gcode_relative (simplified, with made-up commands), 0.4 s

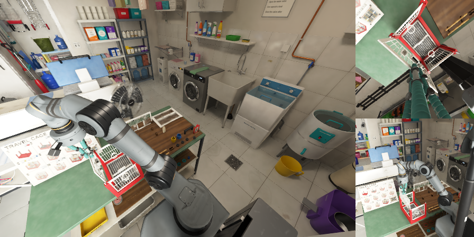R 547 264 307, 0 0 -100, 6 -100 0, 9. Base. Camera 6 117 848, 59 -47 -66, -62 -78 0

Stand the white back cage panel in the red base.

G91 G1 X-0.4 Y0.2 Z-68.4 A0.0 B0.0 C0.0 S0.7
